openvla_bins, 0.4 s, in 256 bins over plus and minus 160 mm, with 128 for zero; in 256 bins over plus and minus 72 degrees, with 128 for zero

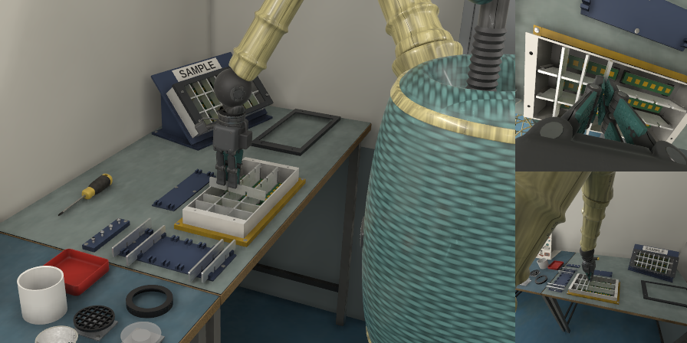R -70 17 1647, -6 89 45, 41 -38 83, 3. Base. Camera 790, 2 -91 -42

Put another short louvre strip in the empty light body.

128 135 131 126 130 124 0 128 128 128
